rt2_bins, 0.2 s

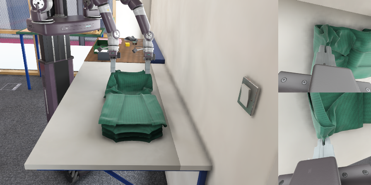R 407 48 137, 19 -21 -96, 63 -72 28, 4. L 570 192 134, 19 -22 -96, 64 -71 29, 2. Base. Camera 1416 -948 632, -57 71 -41, 77 64 5

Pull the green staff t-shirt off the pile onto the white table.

0 117 141 112 122 123 128 241 118 140 112 123 124 128 255 128 128 128
